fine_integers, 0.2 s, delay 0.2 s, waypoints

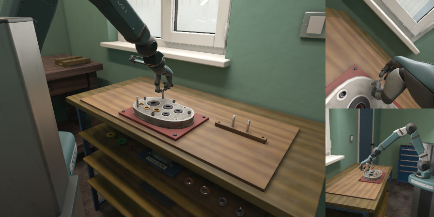R 395 -430 81, 0 0 -100, 59 -81 0, 7, tips 18 31 107, 18 62 107, 6 44 74. Base. Camera -421 -224 385, 88 -22 -41, -24 -97 1
39493,-42959,8056,29861,9717,49,676,1840,3100,10684,1808,6182,10746,581,4370,7425,0,0,0

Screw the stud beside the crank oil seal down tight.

39404,-43008,8037,29949,9487,33,180,1734,3654,10585,1808,5682,10746,570,4382,7449,3,1,0
